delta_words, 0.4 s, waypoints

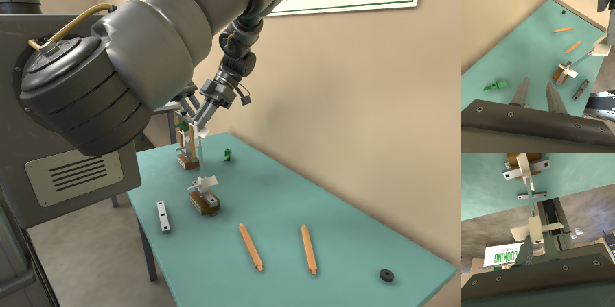R -96 245 722, -57 74 -35, 52 0 -85, 22. L -129 275 925, 54 74 -39, -58 0 -81, 34. Base. Camera 531, -1 43 90, 100 2 0

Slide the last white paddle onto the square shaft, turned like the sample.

R left 2 down 68 away 1 close 4 L right 0 tipaway 0 B500500500
